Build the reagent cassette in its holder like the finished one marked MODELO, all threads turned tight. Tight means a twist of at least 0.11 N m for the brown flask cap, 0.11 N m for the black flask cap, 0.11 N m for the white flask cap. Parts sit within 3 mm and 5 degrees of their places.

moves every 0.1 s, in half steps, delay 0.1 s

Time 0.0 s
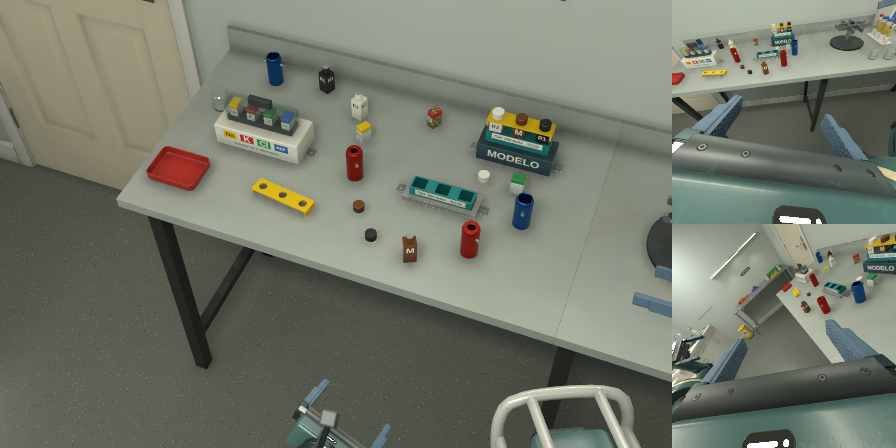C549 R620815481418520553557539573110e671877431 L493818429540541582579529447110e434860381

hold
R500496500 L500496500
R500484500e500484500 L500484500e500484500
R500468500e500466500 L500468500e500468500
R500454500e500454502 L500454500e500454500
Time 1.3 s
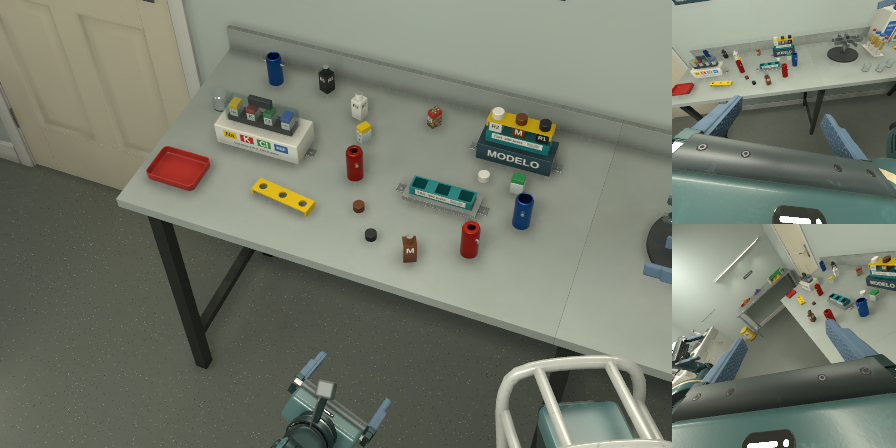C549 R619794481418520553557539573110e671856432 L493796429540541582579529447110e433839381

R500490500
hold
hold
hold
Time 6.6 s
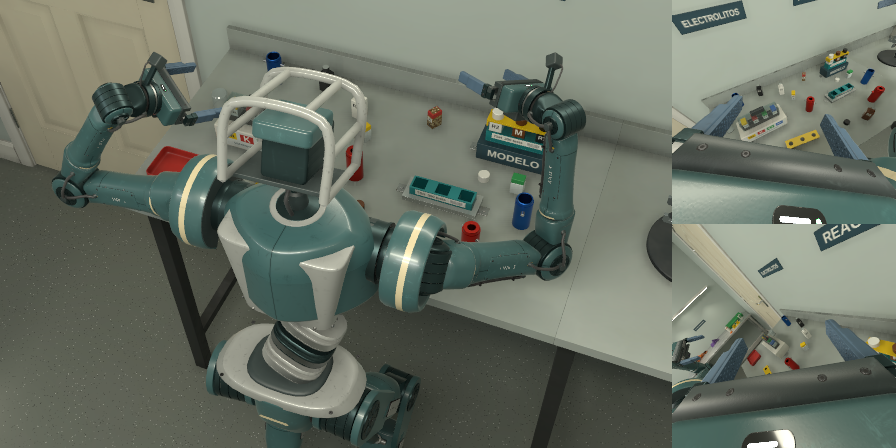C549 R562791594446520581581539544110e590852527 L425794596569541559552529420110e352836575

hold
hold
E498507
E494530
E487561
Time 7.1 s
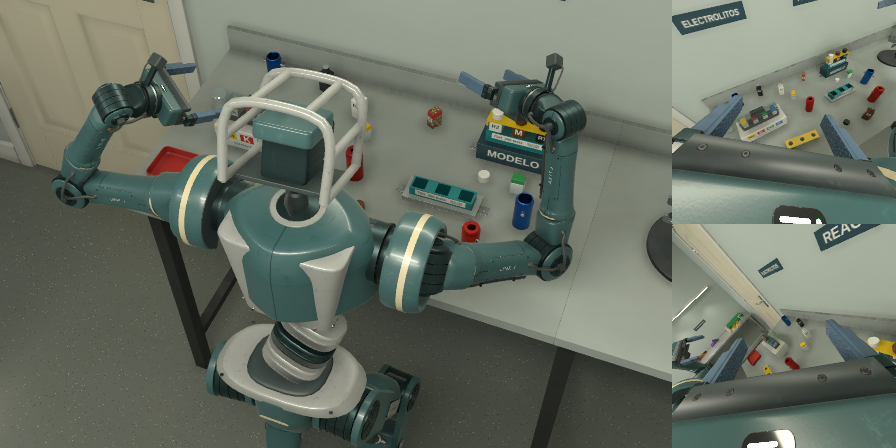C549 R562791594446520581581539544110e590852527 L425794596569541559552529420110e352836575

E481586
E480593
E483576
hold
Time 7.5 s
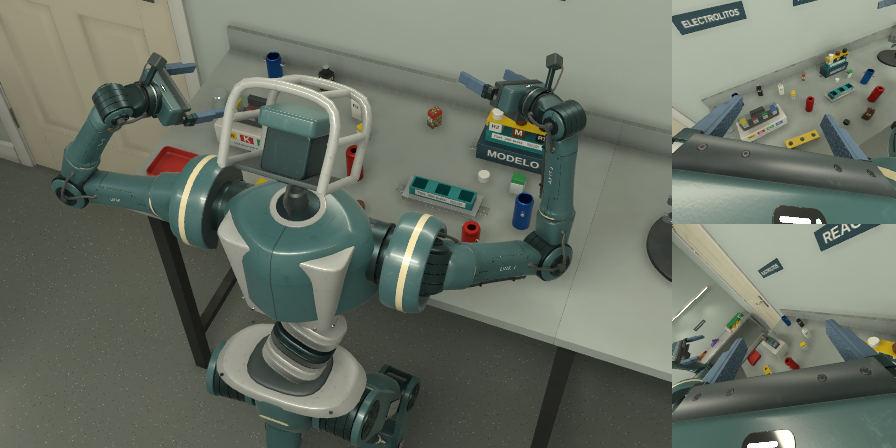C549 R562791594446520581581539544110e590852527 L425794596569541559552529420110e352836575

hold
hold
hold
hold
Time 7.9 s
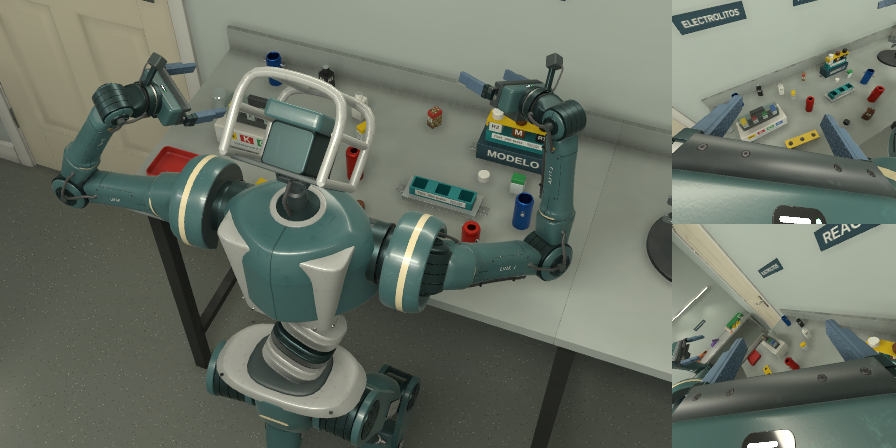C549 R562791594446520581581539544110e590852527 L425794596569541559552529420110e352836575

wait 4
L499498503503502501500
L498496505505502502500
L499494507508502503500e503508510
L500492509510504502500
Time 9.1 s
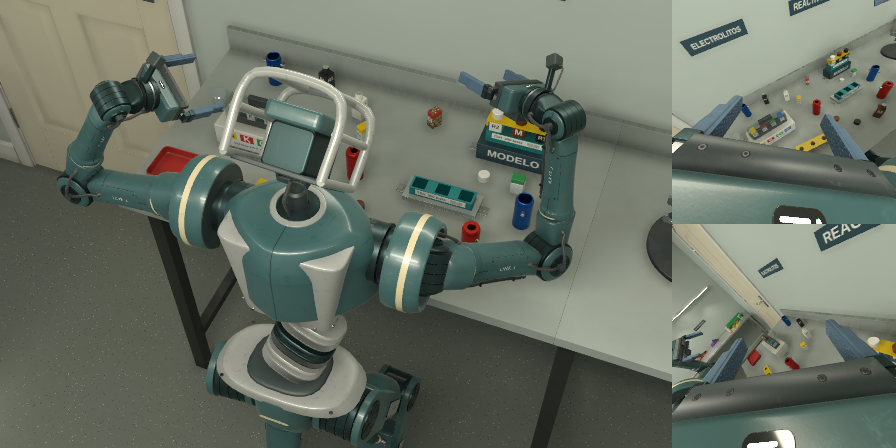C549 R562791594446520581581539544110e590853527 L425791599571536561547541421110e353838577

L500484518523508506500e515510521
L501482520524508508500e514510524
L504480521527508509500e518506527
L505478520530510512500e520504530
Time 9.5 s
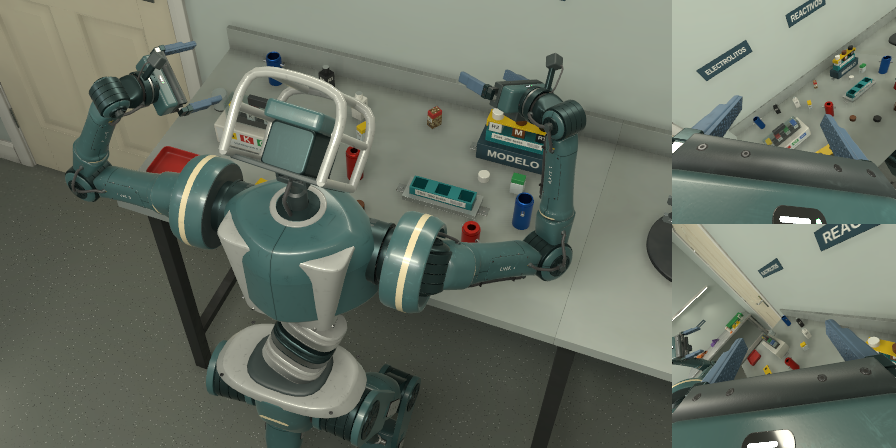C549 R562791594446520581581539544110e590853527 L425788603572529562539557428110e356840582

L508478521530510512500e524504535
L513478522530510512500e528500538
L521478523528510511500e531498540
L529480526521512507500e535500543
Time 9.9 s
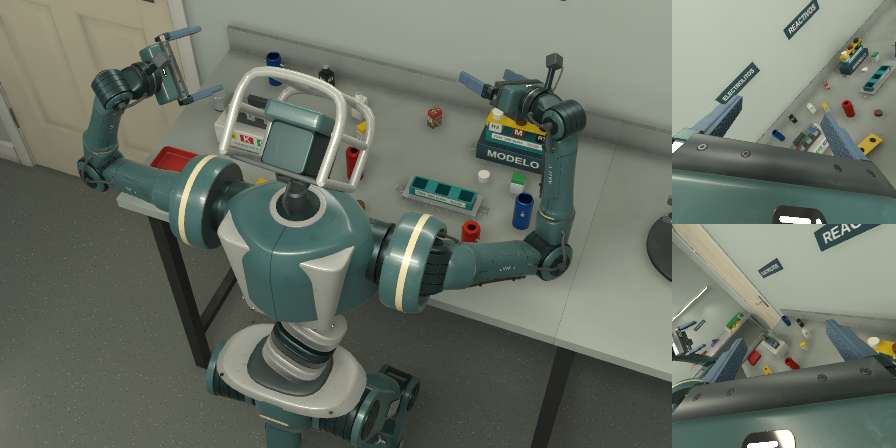C549 R562791594446520581581539544110e590852527 L427783608575522562528575440110e361840589

L540488527511516504500e545502549
L553500525495518498500e555502553
L571510521479520495500e564504555
L586518515465522493500e572504555
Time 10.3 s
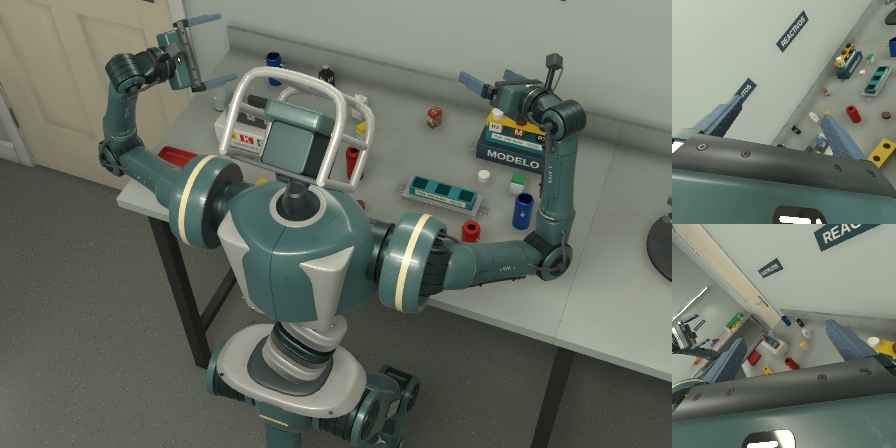C549 R562791594446520581581539544110e590852527 L437782614582521553520577439110e371840600

L599526506454524494500e580504552
L611532494449524496500e584502547
L617534479447522502500e589496545
L619534465448520508500e592492541
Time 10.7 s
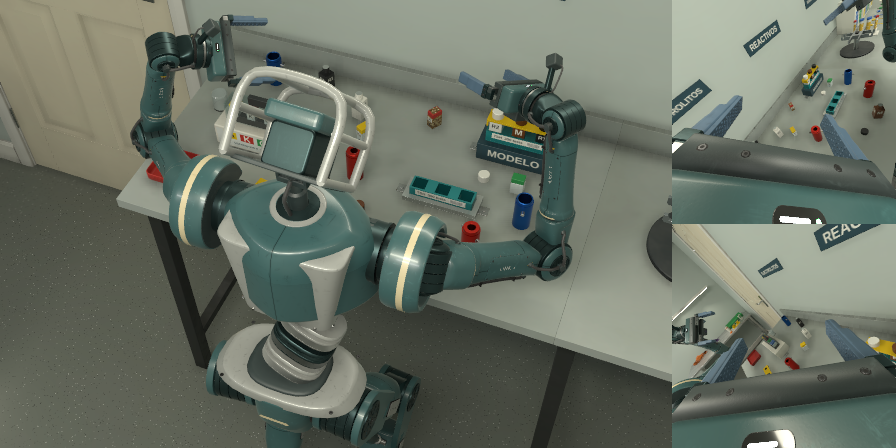C549 R562791594446520582581539544110e590852527 L460788614590532529509551414110e388841611

L617534453451520513500e595484533
L614538441456516520500e592480528
L609542432462512526500e594472522
L601544425468510530500
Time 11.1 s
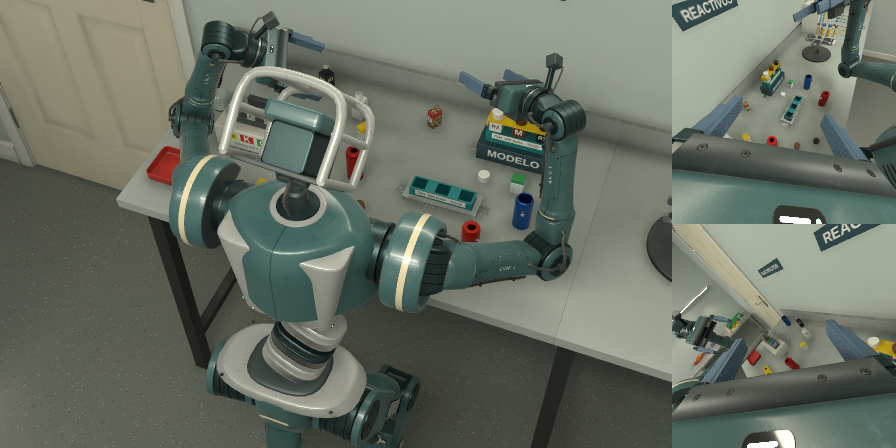C549 R562791594446520581581539544110e590852527 L485796603587549503493518402110e408837619

L591546419473508531500
L580548418480504532500
L569552419485500532500
L559556421489496532500
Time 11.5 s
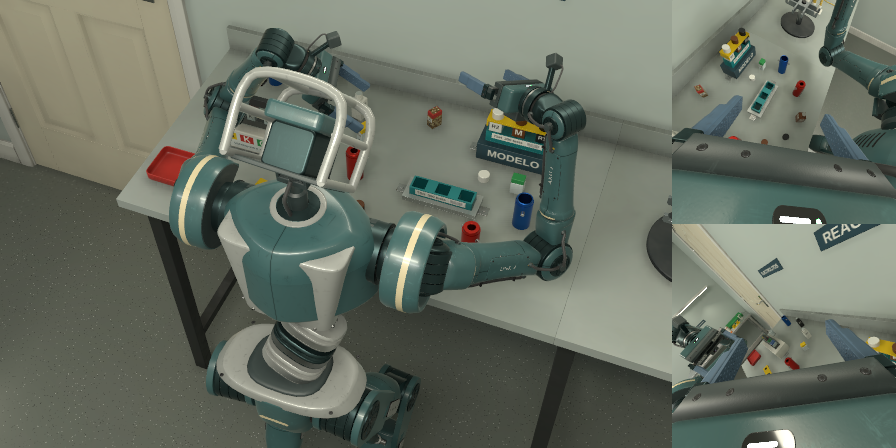C549 R562791594446520581581539544110e590852527 L505806585573567488487498401110e428829621

L549558428494494532500e566462489
L540558433497494530500e562460485
L531556442503492528500e555466486
L524554450505492524500e553468480
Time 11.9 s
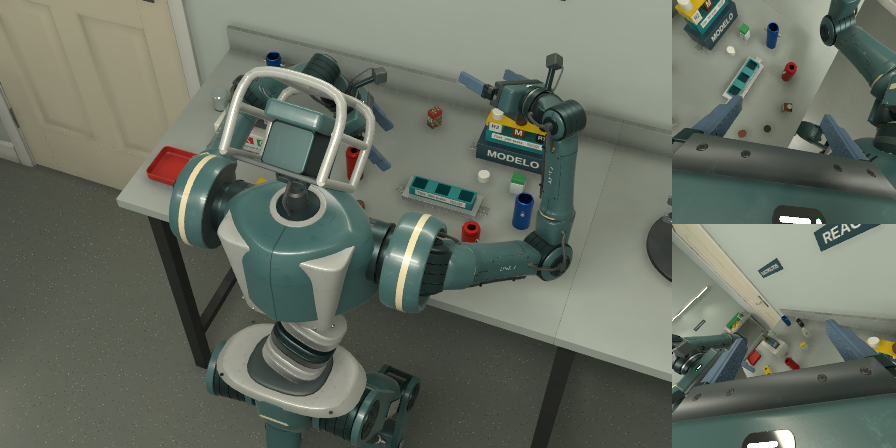C549 R562791594446520581581539544110e590852527 L515818570556582489492491401110e443821618

L519550457506490521500e546474481
L512546462507490519500e538474483
L508542471508492516500e532478484
L506536477507492514500e531482482
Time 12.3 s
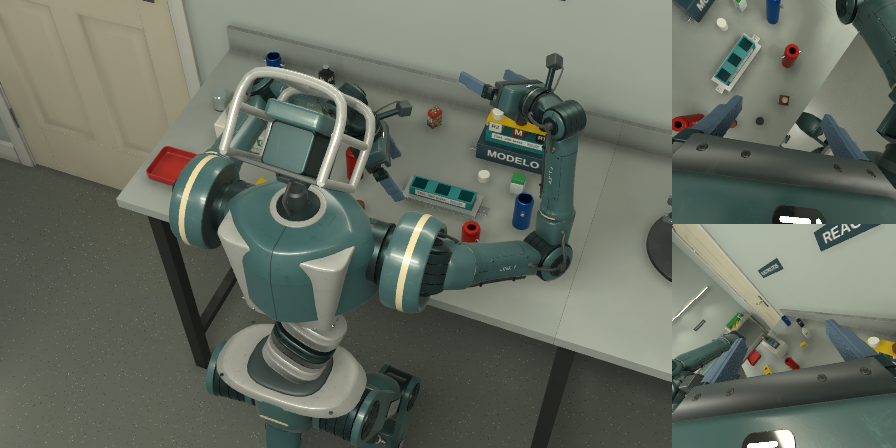C549 R562791594446520581581539544110e590852527 L519829561542591497500496400110e454815614

L504530482508492512500e526482485
L503524487506494508500e517486489
L501516493504496504500
L501510497502498504500
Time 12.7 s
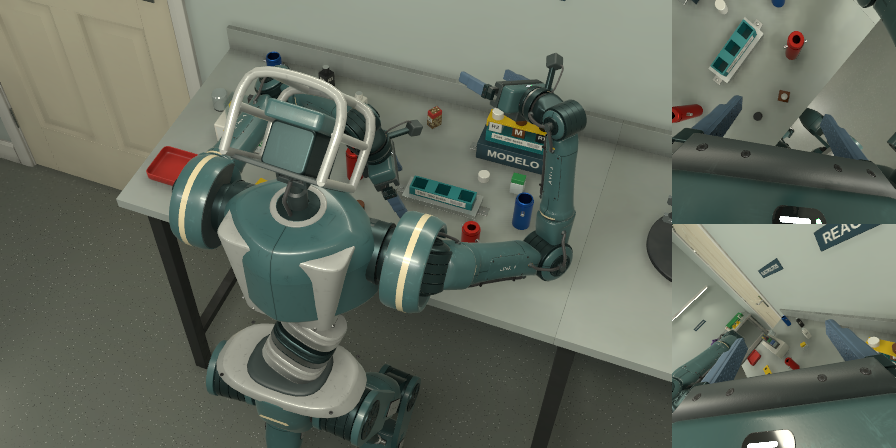C549 R562791594446520581581539544110e590852527 L520835557535594504506502400110e459811611

hold
hold
hold
L499522498497502499460e489500505
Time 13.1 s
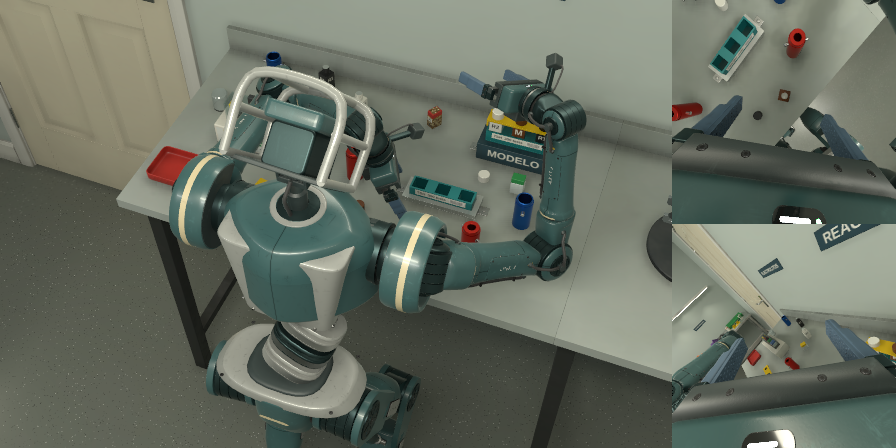C549 R562791594446520581581539544110e590852527 L520836557534594504506502400110e460811611

L499548498497502499460e479502513
L498574501497500499460e483524511
L500594500497500499460
L500596500498500501460
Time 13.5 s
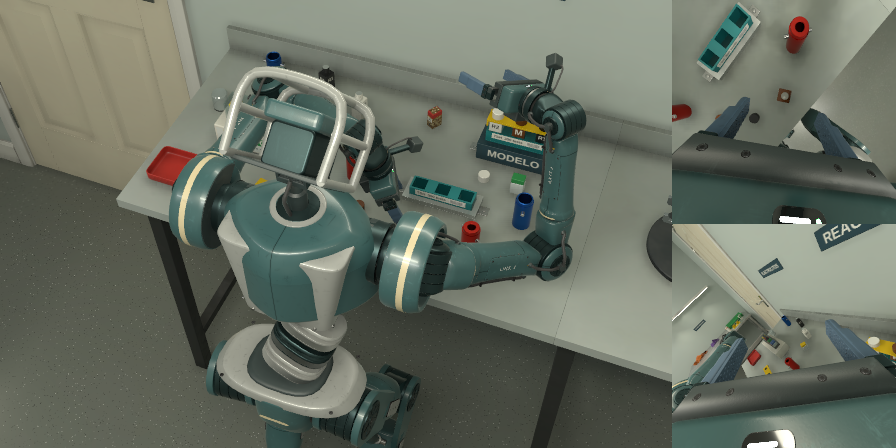C549 R562791594445520581581539544110e590852527 L520848557534594503506501400087e457813613

L500584500500500500464
L499562498
L499538498
L500516500
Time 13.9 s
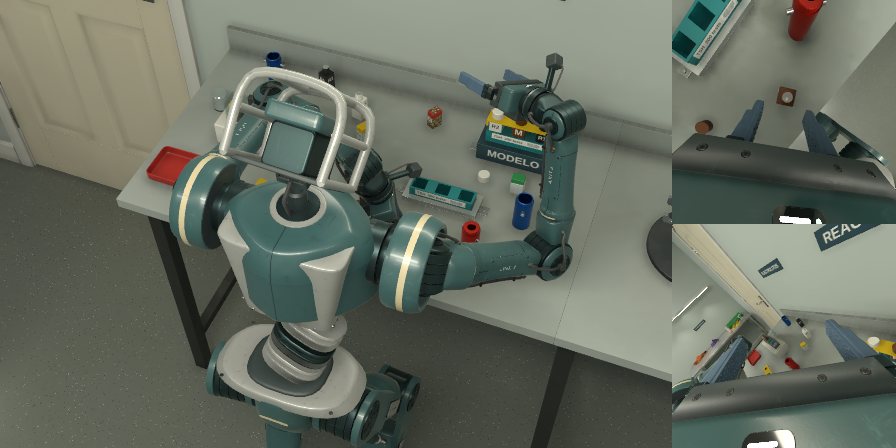C549 R562791594446520581581539544110e590852527 L520865556534594502505501400051e456823613

hold
hold
L500500500
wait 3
L509514500498500501500
L519532497
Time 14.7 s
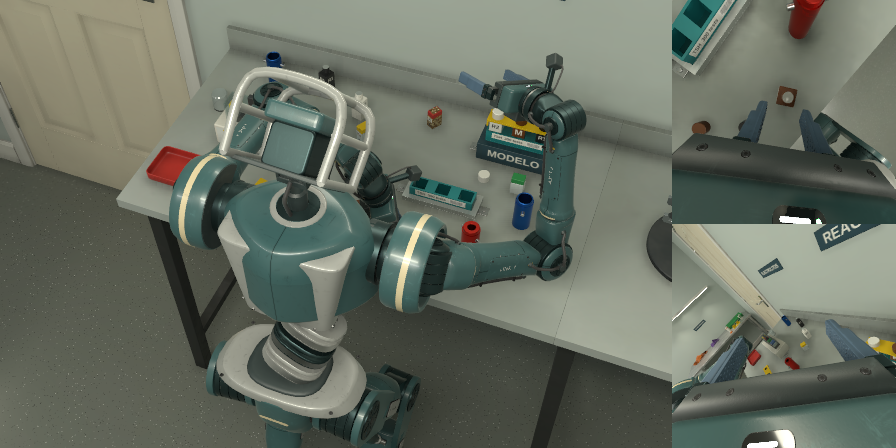C549 R562791594446520581581539544110e590853527 L520866556534594502506500400046e455824614

L521544498
L520548499
L515542499
L512532501
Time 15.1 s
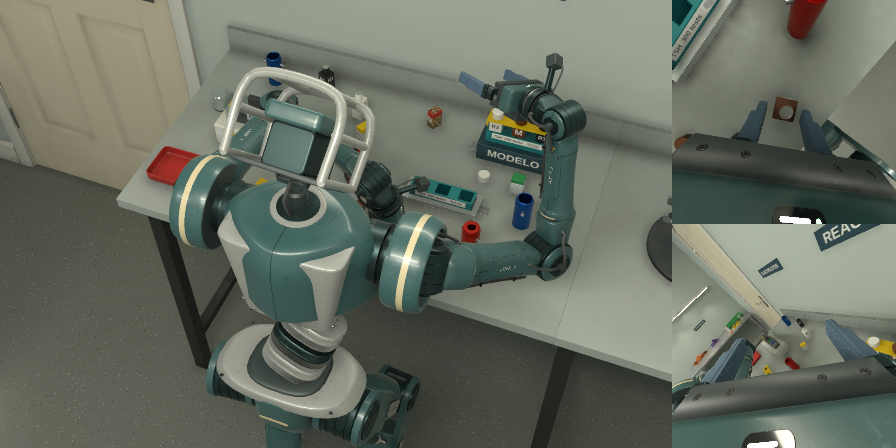C549 R562791594446520581581539544110e590853527 L525876556534594502506500400046e457829612

hold
L502504499
L500500500
L500500500500500500479
hold
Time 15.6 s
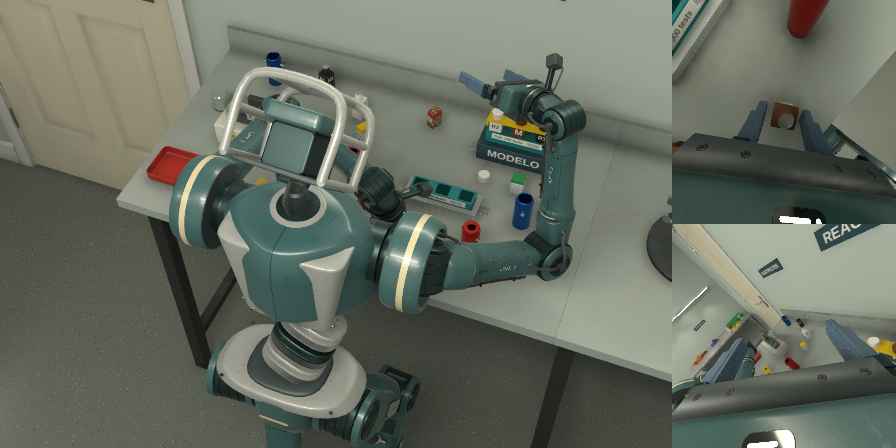C549 R562791594446520581581539544110e590852527 L526879556534594502505500400046e458831611

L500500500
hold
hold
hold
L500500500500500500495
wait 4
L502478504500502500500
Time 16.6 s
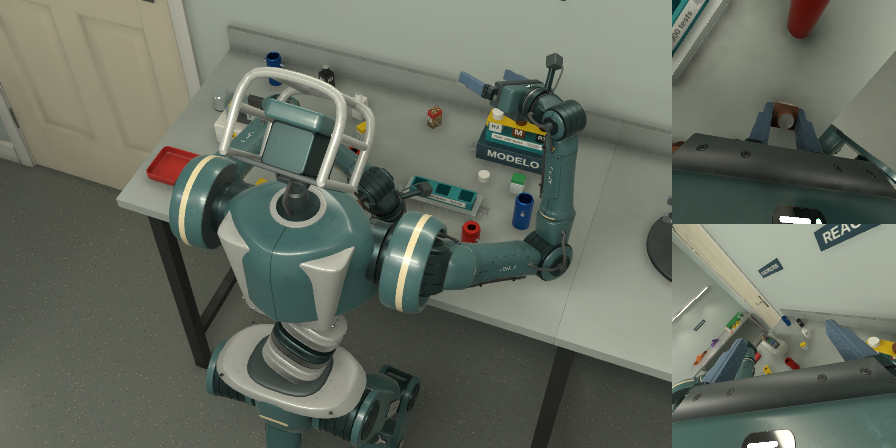C549 R562791594446520581581539544110e590853527 L526879556534594502505500400029e458831611

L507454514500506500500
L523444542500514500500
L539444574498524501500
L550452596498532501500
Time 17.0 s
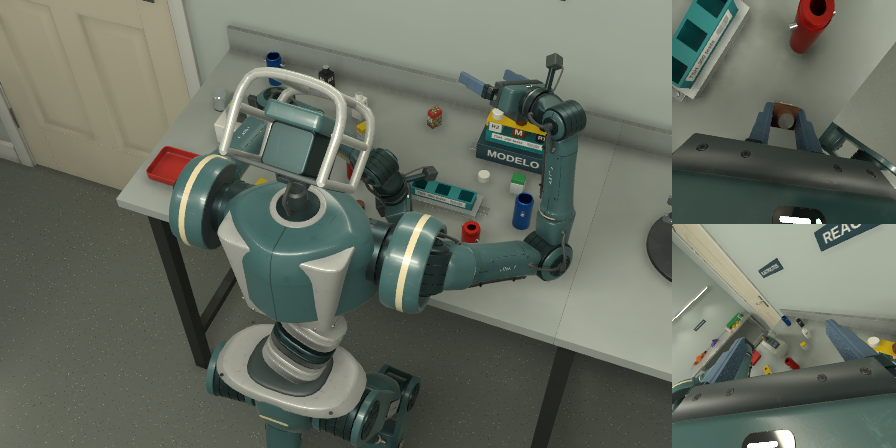C549 R562791594446520581581539544110e590853527 L529869563534594499498500400029e456827613

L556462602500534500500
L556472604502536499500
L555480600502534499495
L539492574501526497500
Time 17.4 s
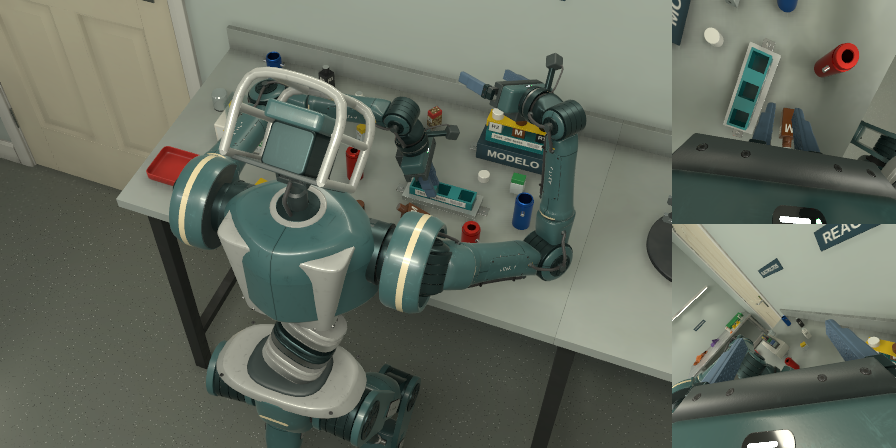C549 R562791594446520581581539544110e590853527 L541862585532594490472499404024e453823615

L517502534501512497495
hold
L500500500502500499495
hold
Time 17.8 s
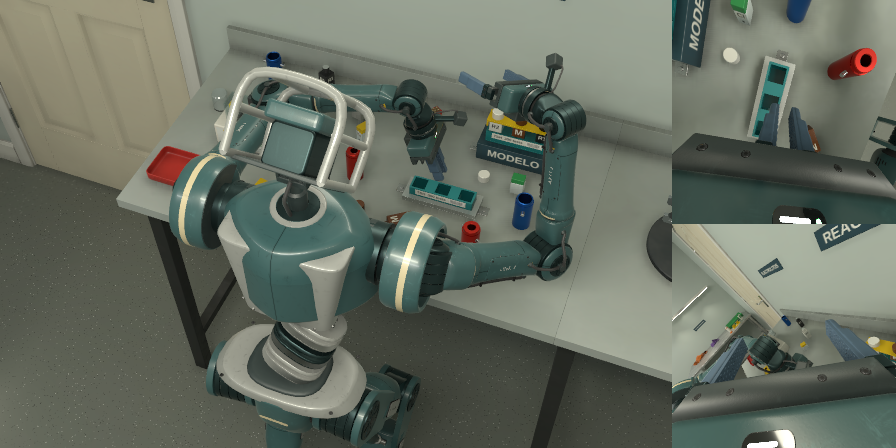C549 R562791594446520581581539544110e590853527 L544862592532594487464499407011e455823614

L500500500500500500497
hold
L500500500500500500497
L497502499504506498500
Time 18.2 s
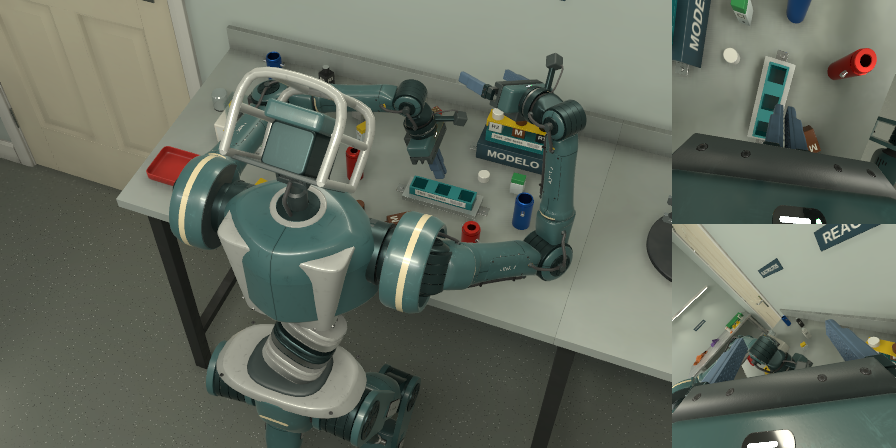C549 R562791594446520581581539544110e590853527 L544861592532594487464499407000e455823614

L489502496509520496500
L479504490518536491540
L470506486528556484540
L463508485536570482540
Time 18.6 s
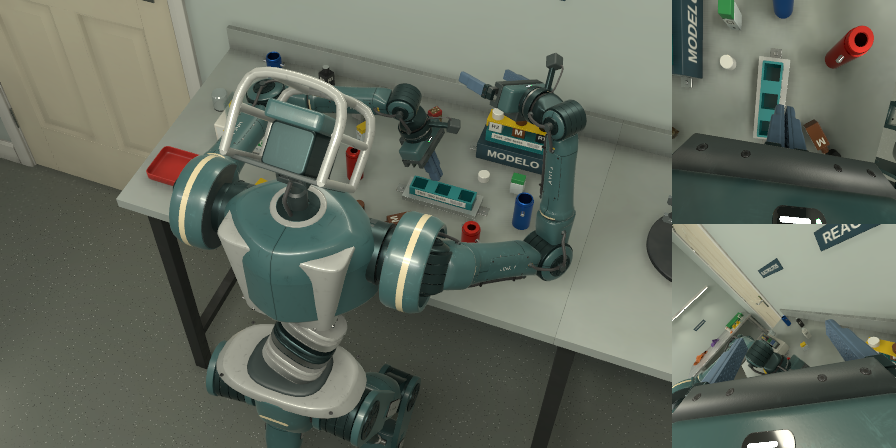C549 R562791594445520581581539544110e590853527 L541862590535593490447511416007e452823615

L461508484538576483535
L460508482541576484500
L457510481545576487500
L458508483547574487500
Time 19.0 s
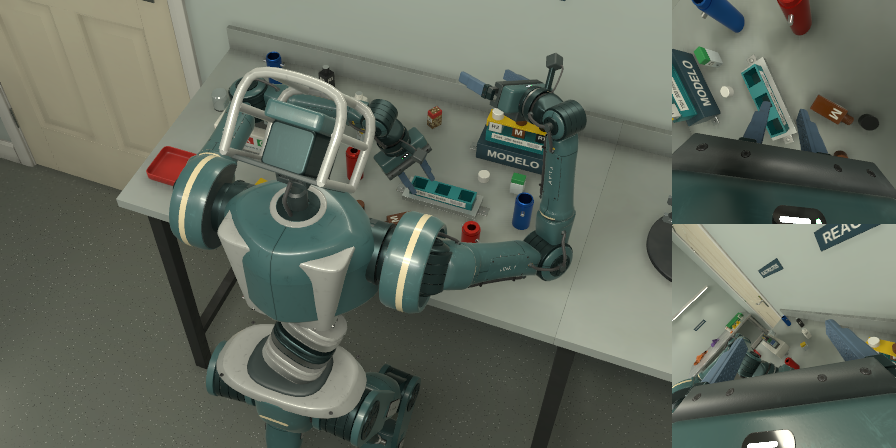C549 R562791594445520581581539544110e590853527 L533864587543590496415539465043e442823619

L460510482547574487500
L460510482548574489500
L460510482552572492500
L460510482555570493500
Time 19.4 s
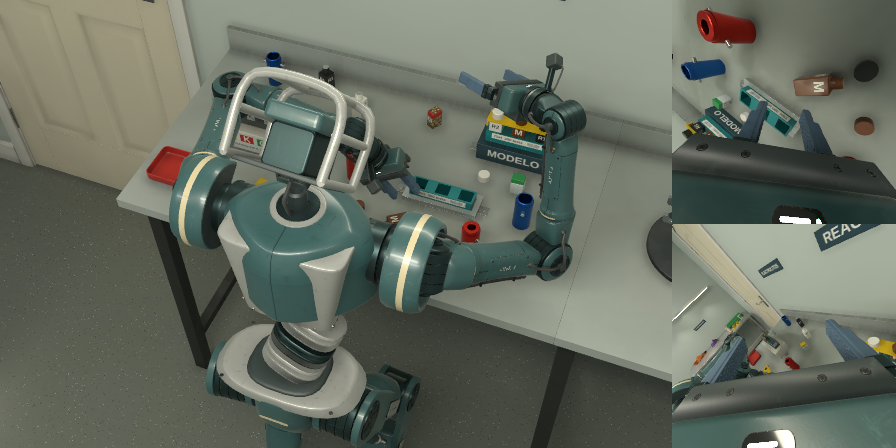C549 R562791594445520581581539544110e590853527 L524866583551586503418548530046e433822621

L458512483555570495500
L458514483556570496500
L461516484556568496500
L463520485553560498500e480480501
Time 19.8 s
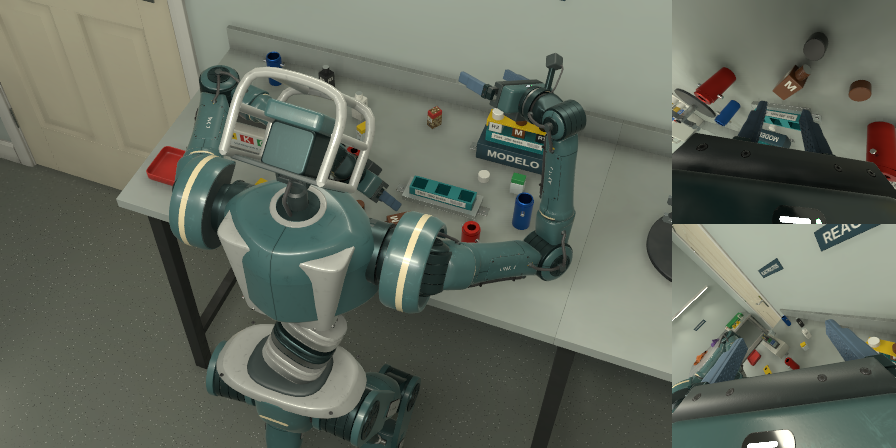C549 R562791594445520581581539544110e590853527 L515868579559580510450526583046e426818622

L471522487542546499500e489484501
L480524492529530499500
L491526496513514500500
L497522499
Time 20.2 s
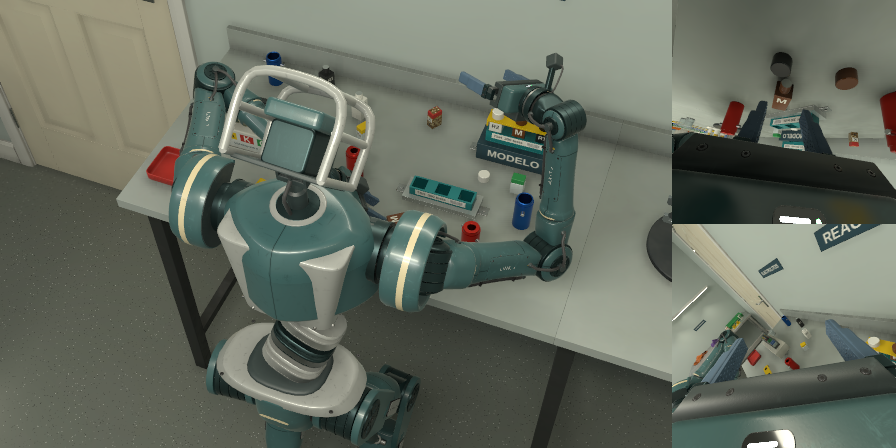C549 R562791594446520581581539544110e590852527 L509873577563576514479500598046e423815622

L500510500
hold
L500500500
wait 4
L514512502
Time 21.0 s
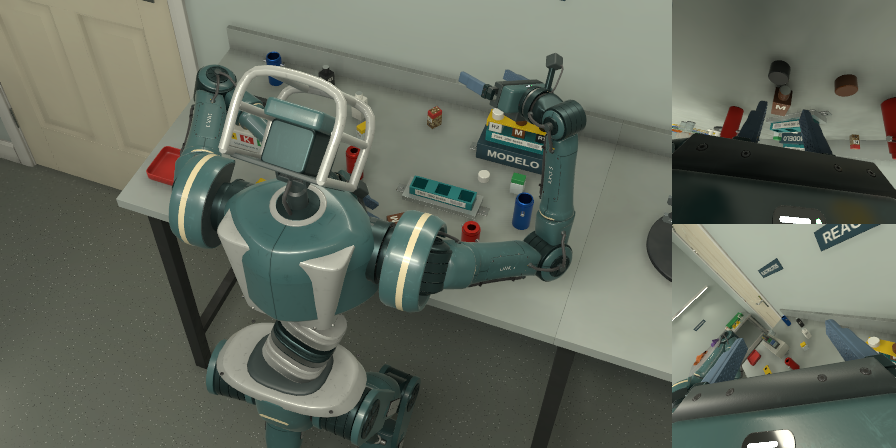C549 R562791594445520581581539544110e590852527 L509875577563576514479500598046e423817622

L530524503
L538534505
L537536506500498500500
L530532507
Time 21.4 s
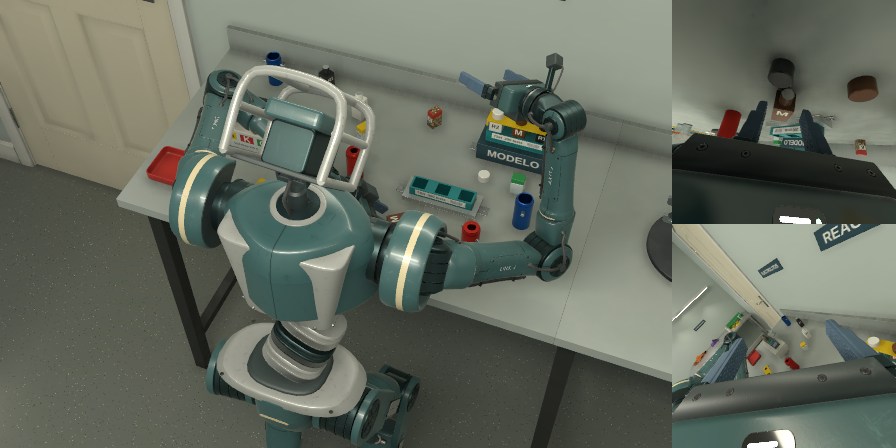C549 R562791594446520581581539544110e590852527 L516881577563577514478500598046e428821621

L521526505
L511514504
hold
L500500500
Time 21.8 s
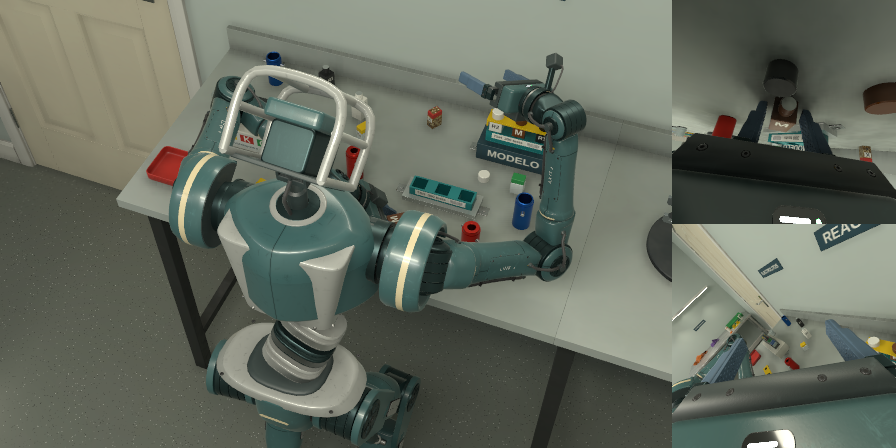C549 R562791594446520581581539544110e590852527 L520885578563577514478500597046e432825621

L499500498500500500479
hold
L500500500
hold
hold
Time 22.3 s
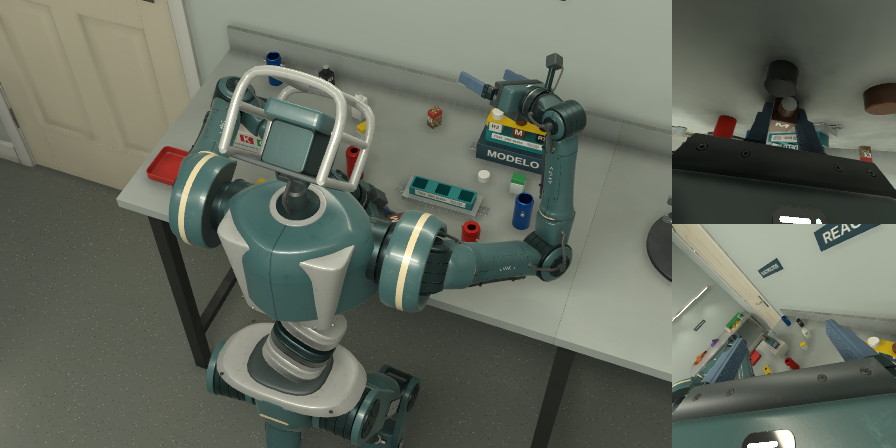C549 R562791594446520581581539544110e590852527 L520886578563577514478500598030e432825621

hold
L500500500500500500495
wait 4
L500478500
L504456503493494499500
L515440508473476496500
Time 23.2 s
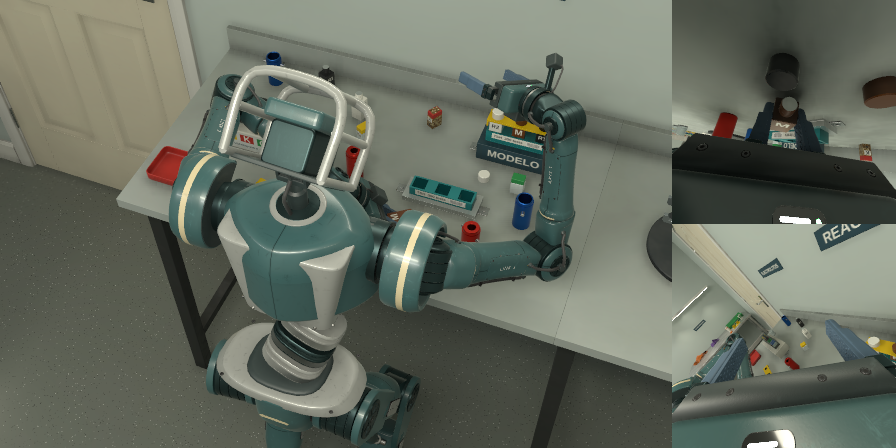C549 R562791594445520581581539544110e590852527 L520882578563577514477501597029e432824621

L526436516451458491500
L532444520436446489500
L533458521430440490500
L535468521427438492500
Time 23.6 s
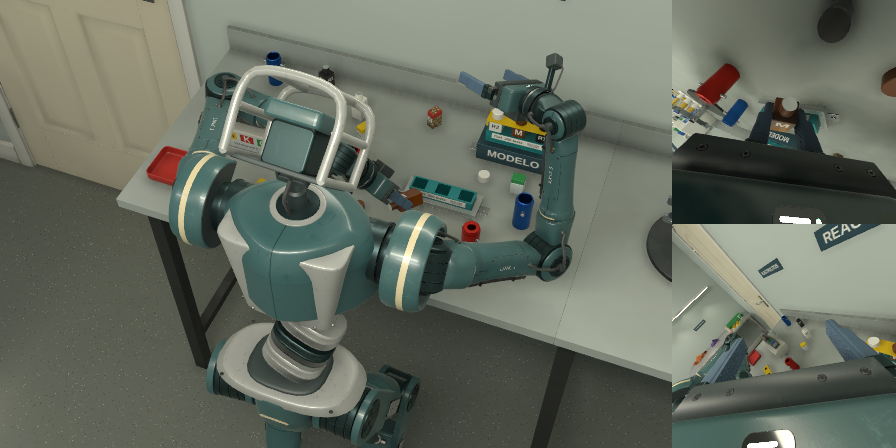C549 R562791594445520581581539544110e590852527 L525870582564577505449538577029e428822621

L536476522426440495500
L536480522427440496500
L534482523427440501500
L534482523426440504500
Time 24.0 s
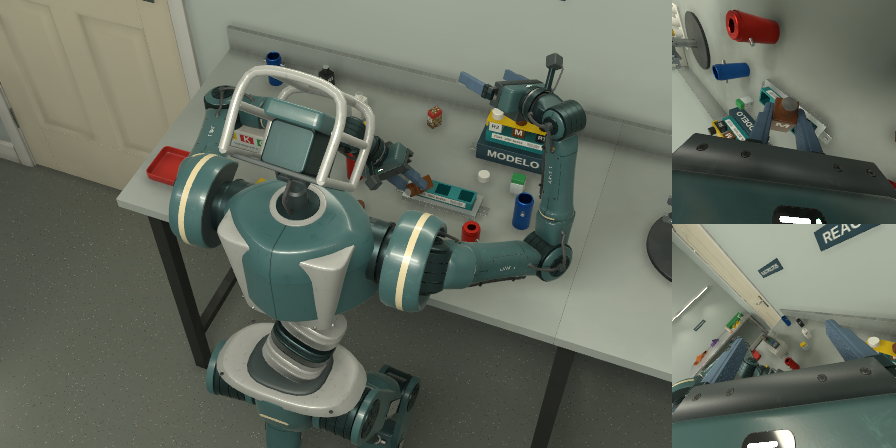C549 R562791594446520581581539544110e590852527 L533865587567574493427567516029e427831620

L536484522425442506500
L536486522424442509500e515524495
L534488523425444511500e520518495
L534490523424444513500
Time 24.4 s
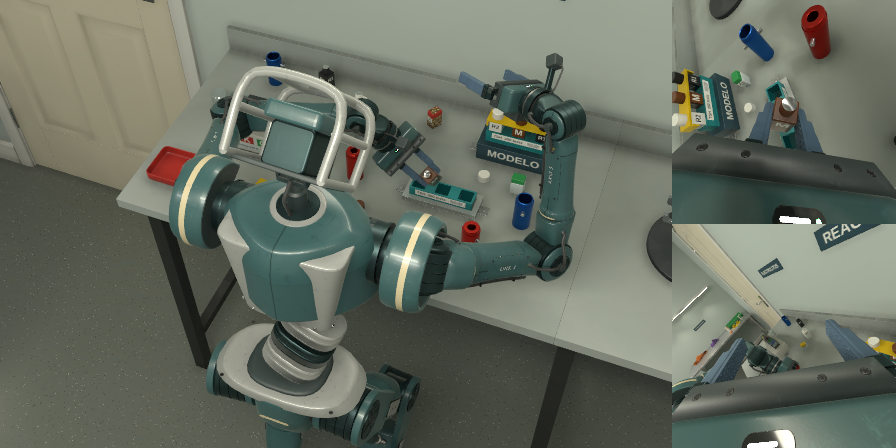C549 R562791594446520581581539544110e590852527 L540862592568571481432552448029e430837619

L533494521425446515500
L529502517437456513500
L522510513452466511500
L512520510472482507500
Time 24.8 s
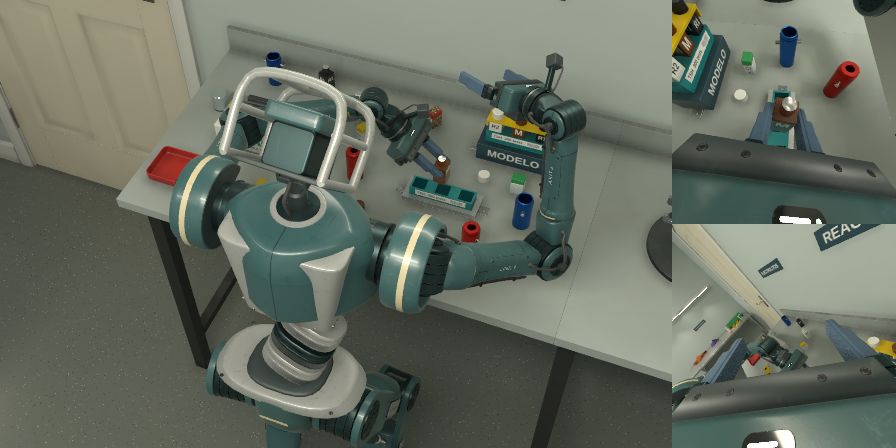C549 R562791594446520581581539544110e590852527 L547862596570565471455508411029e435842617

L504522504
L500514500
hold
hold
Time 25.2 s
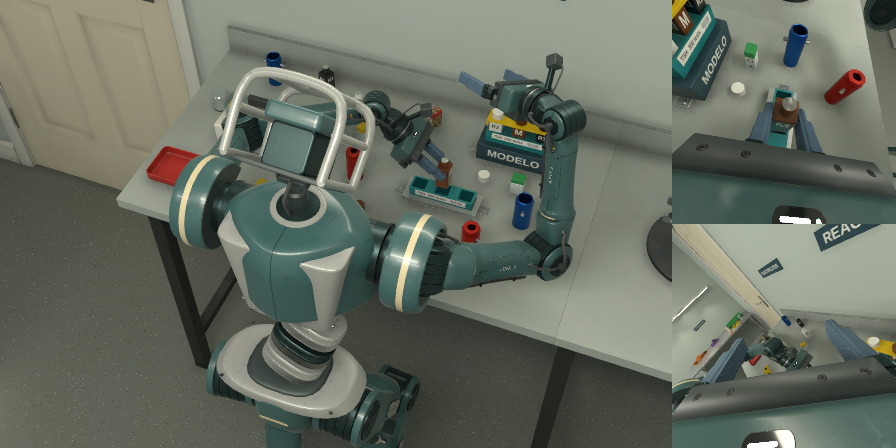C549 R562791594446520581581539544110e590852527 L548865597570564469460500409029e436845616

hold
L500500500
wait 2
L500514500498498501500
L501526497497498499500
L501528497
L500524500
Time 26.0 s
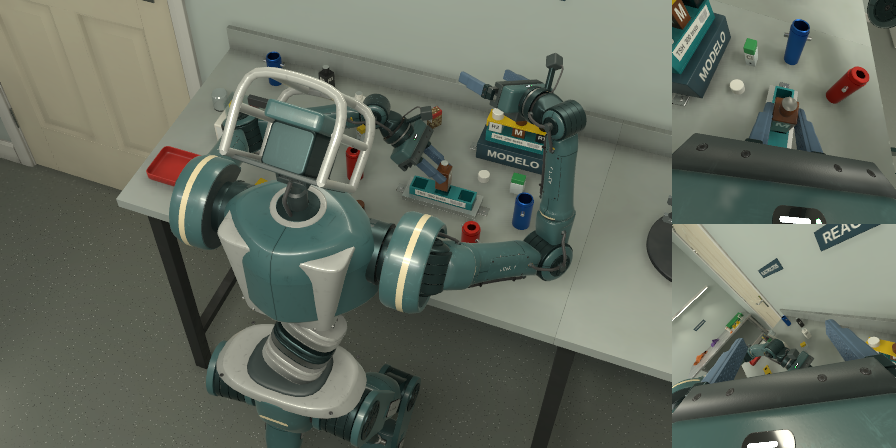C549 R562791594445520581581539544110e590853527 L548868597570564469460499408029e435846615

L498524501
L500526500
L501524502
L501522502
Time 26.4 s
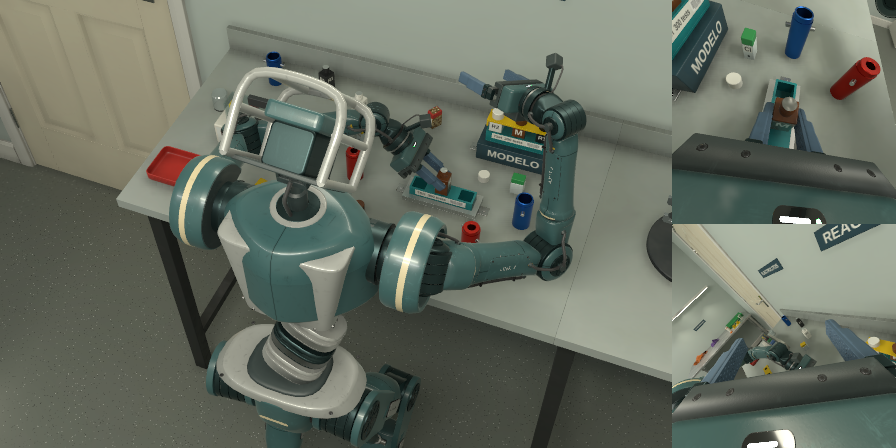C549 R562791594445520581581539544110e590853527 L548874597570564469460499408029e435849614

L500516500
L500508500
hold
hold
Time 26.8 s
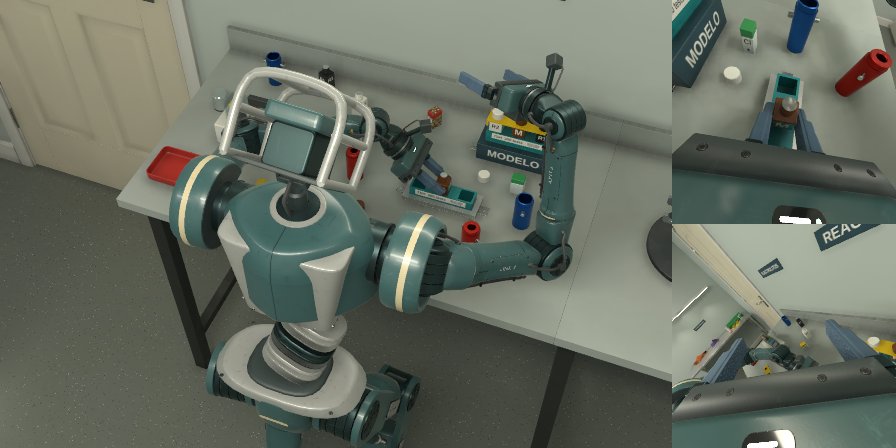C549 R562791594446520581581539544110e590853527 L548877597570564469460499408029e435851614

hold
L500500500500500500511
hold
hold
hold
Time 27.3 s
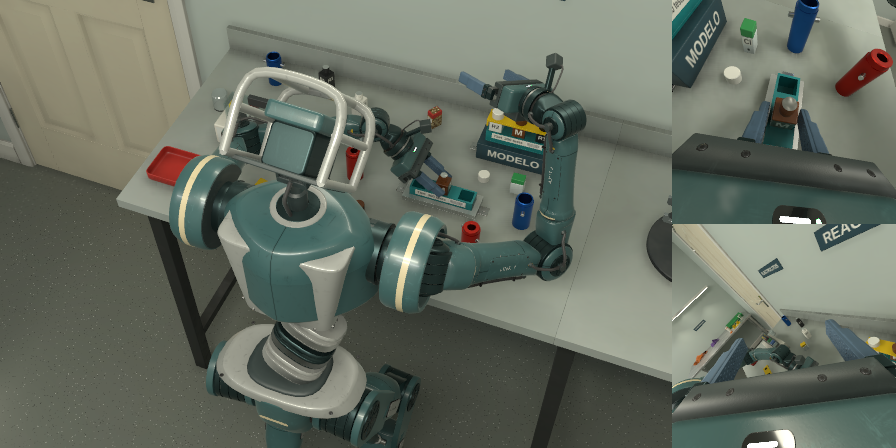C549 R562791594446520581581539544110e590853527 L548877597570564469460499408040e435851614

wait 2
L499480498
L498458501500498500506
L495446507499496503500
L486446521497492508500
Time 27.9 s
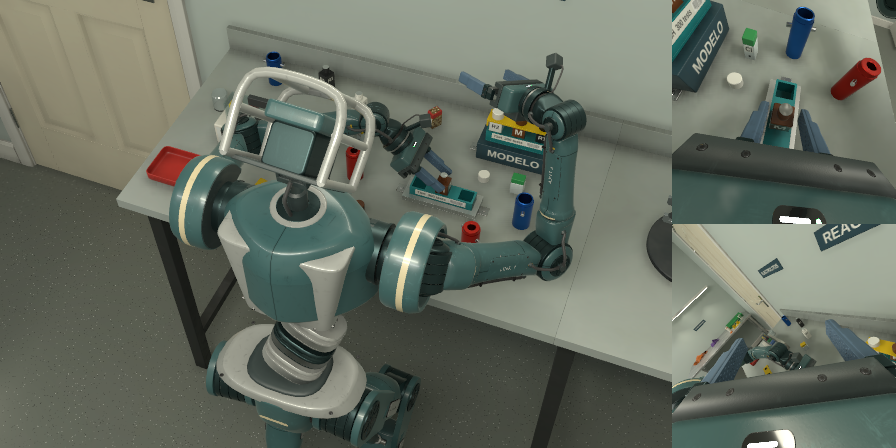C549 R562791594446520581581539544110e590853527 L547872597571564470461499408046e435849615

L468454547496480518500
L449466572494468528500
L437478589491460531500
L433488598491454531500
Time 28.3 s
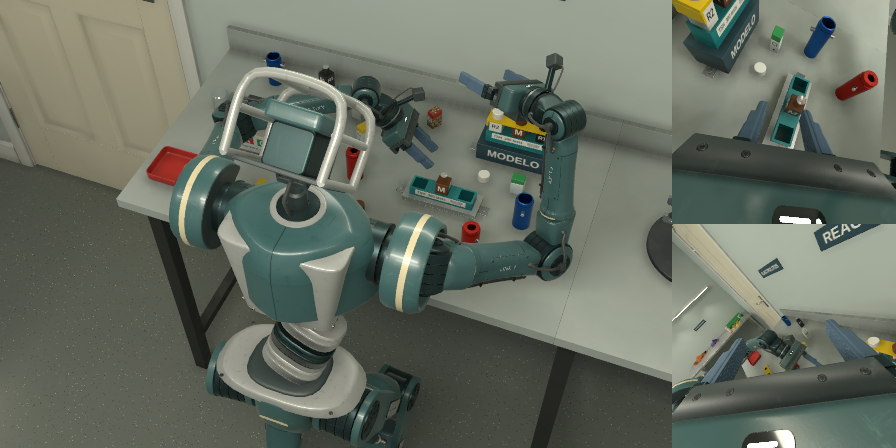C549 R562791594445520581581539544110e590853527 L539862609565573479479491403046e431839618

L429494603493450530500
L429494603496450529500
L430496602500448527500
L430496602501446524500
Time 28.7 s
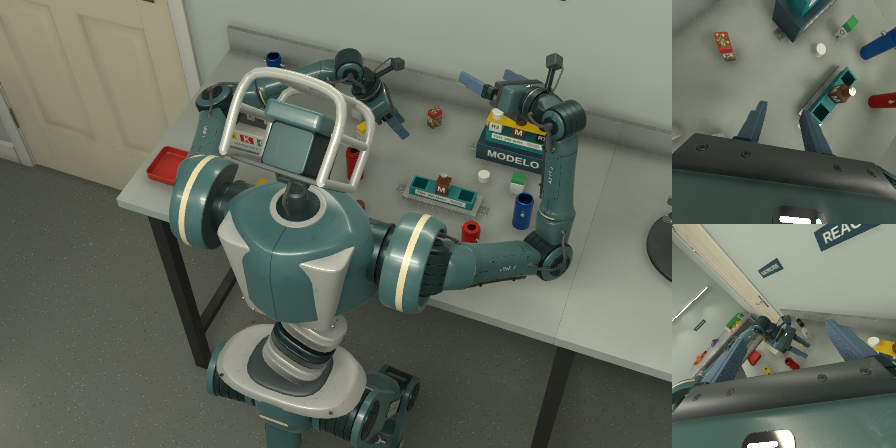C549 R562791594445520581581539544110e590853527 L524861631552586497518486403046e424830621

L429496600503446519500
L429496600505446515500
L432500597507446514500
L437504589508450512500
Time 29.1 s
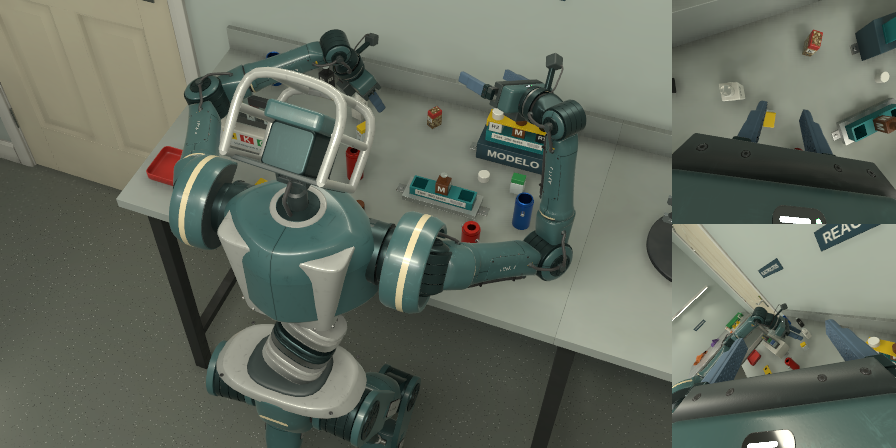C549 R562791594446520581581539544110e590853527 L508860653536592517558493419046e418824622

L449514572508460507500
L464520554506472504500
L482524527504484503500
L496524509
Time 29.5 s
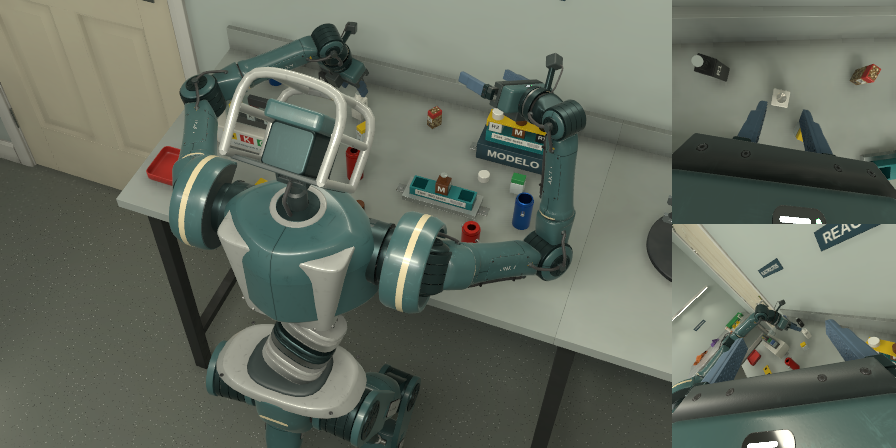C549 R562791594446520581581539544110e590853527 L498863667525592530577499437046e416823622

L500516500
hold
hold
hold
hold
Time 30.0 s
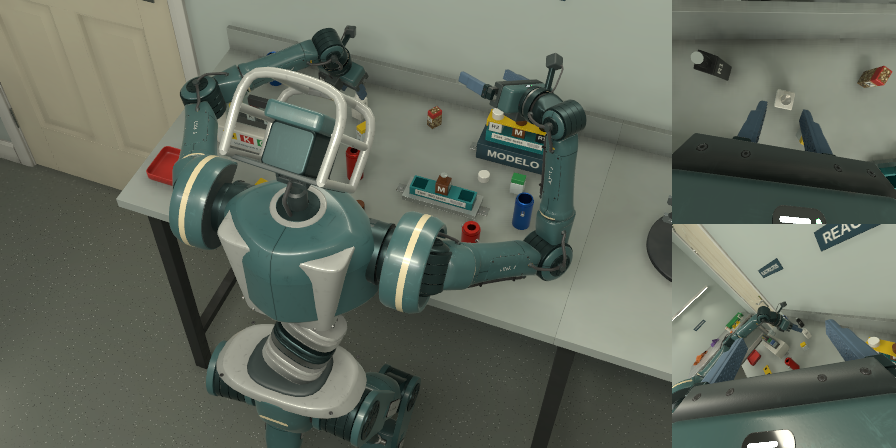C549 R562791594446520581581539544110e590853527 L498866667524592531578500438046e416824621

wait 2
L504518504
L509534509
L512546514
L512548514
L510542511
